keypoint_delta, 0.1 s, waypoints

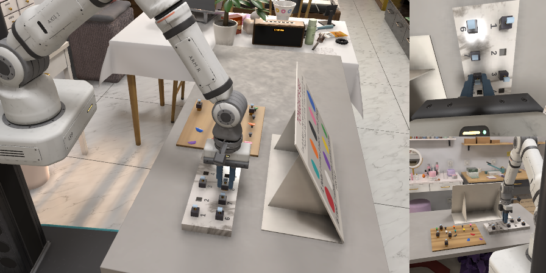R 64 655 729, 0 100 0, -98 0 18, 18. Base. Camera 699, 1 57 82, 100 -1 0

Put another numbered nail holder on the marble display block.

R500500500513500498487500502 B500500500
